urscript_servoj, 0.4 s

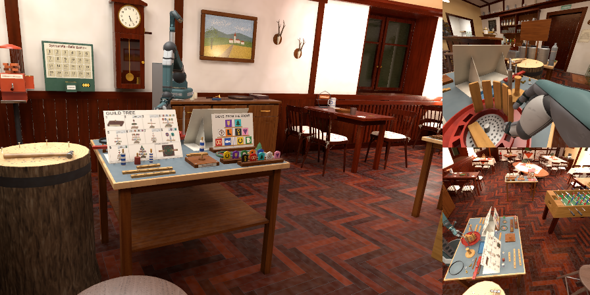R joints 92 45 133 -52 51, 82 -500 922, 45 -44 -78, -64 -77 6, 19, tips 15 23 125, 15 71 126, 6 43 74. Torso joints 724. Base. Camera 790 -2731 1311, -12 96 -25, 99 14 5
servoj([1.5989, 0.7843, 2.3217, -0.9076, 0.8846])
rq_move(204)
set_thumb([0.015, 0.023, 0.125])
set_index([0.015, 0.071, 0.126])
set_middle([0.006, 0.043, 0.074])
set_torso([0.724])
set_base([0.000, 0.000, 0.0000])

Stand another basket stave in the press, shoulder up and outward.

servoj([1.6007, 0.7202, 2.3507, -0.8733, 0.8836])
set_middle([0.006, 0.044, 0.074])
set_base([0.000, 0.000, 0.0001])
